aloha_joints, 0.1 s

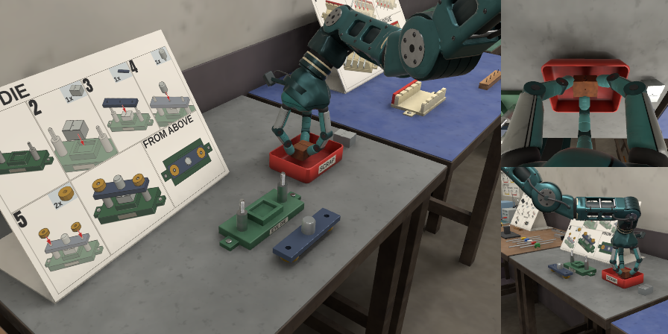R joints 15 35 52 40 -88 88, 567 -58 41, 0 0 -100, -26 -96 0, 35, tips 0 -28 153, 26 15 152, -16 10 151. Torso joints 724. Base. Camera -129 558 549, 70 -49 -52, -57 -82 0
[0.265, 0.617, 0.903, 0.702, -1.534, 1.542, 0.23, 0.000, -0.028, 0.153, 0.026, 0.015, 0.152, -0.016, 0.010, 0.151, 0.724, 0.000, 0.000, 0.000]

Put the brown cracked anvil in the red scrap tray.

[0.266, 0.624, 0.840, 0.705, -1.487, 1.501, 0.14, 0.000, -0.008, 0.145, 0.002, 0.002, 0.140, -0.006, 0.007, 0.147, 0.724, 0.000, 0.000, 0.000]
